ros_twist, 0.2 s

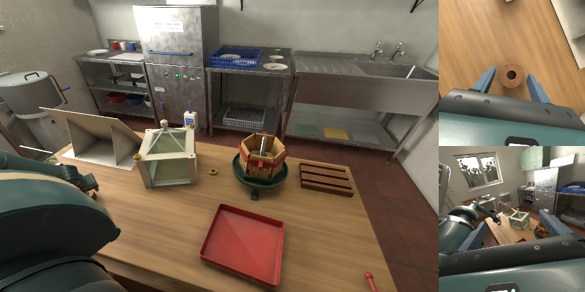R 310 -199 611, 27 96 -7, 96 -27 5, 110. L 246 742 42, 17 47 -87, 94 -34 0, 67. Base. Head 30 38. Camera 104 43 650, 68 39 -61, 50 -87 0

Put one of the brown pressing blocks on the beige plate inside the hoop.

right_twist: {linear: {x: 0.000, y: 0.000, z: 0.000}, angular: {x: 0.00, y: 0.00, z: 0.00}}
right_gripper: {position: 0.110}
left_twist: {linear: {x: 0.002, y: 0.015, z: -0.064}, angular: {x: 0.00, y: 0.00, z: 0.00}}
left_gripper: {position: 0.064}
cmd_vel: {linear: {x: 0.000, y: 0.000}, angular: {z: 0.00}}
head: {pan: 0.00, tilt: 0.00}
